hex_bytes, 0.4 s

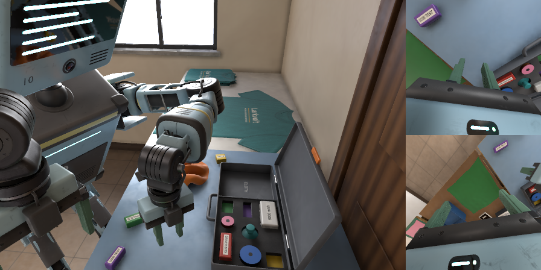R -223 346 256, 0 100 0, 59 0 81, 110. L -80 519 430, 1 100 1, 86 -1 51, 38. Base. Camera 603, 0 50 87, 100 0 0

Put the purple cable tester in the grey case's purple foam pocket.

8008008008008008000008E262C7F07ED7F1B86A69800800800
